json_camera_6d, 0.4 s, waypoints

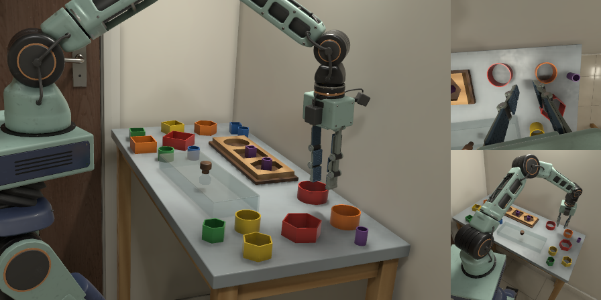R 215 56 1237, 0 94 35, 55 29 -78, 38. Base. Camera 522, 6 -95 -31
{"arm": {"position": [0.215, 0.056, 1.237], "rotation": [0.834, -0.195, 0.516, 0.552, 0.293, -0.781], "gripper": 0.038}, "base": [0.000, 0.000, 0.000]}

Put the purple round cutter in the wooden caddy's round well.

{"arm": {"position": [0.275, 0.118, 1.116], "rotation": [0.924, -0.172, 0.340, 0.379, 0.308, -0.873], "gripper": 0.038}, "base": [0.000, 0.000, 0.000]}
